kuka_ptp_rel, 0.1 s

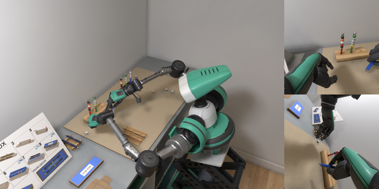R joints 131 9 -100 83 73 -41 27, 620 171 108, 44 7 -89, 48 83 30, 0, tips 16 36 124, 16 55 126, 7 45 63, -10 43 56, -22 41 51. L joints 138 77 -107 102 93 -57 50, 606 318 90, 11 -46 -88, -97 -25 1, 12, tips 15 -28 124, 15 -66 126, 6 -44 74, -10 -40 66, -21 -39 60. Torso joints 125. Base. Camera -165 1137 1092, 41 -70 -58, -86 -51 1

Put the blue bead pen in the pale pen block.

R: PTP_REL {A1 -0.42, A2 -0.13, A3 0.04, A4 -1.76, A5 1.36, A6 1.05, A7 -6.60}
L: PTP_REL {A1 0.03, A2 0.03, A3 0.02, A4 0.05, A5 -0.02, A6 -0.03, A7 0.03}
L: GRIP(12.1)
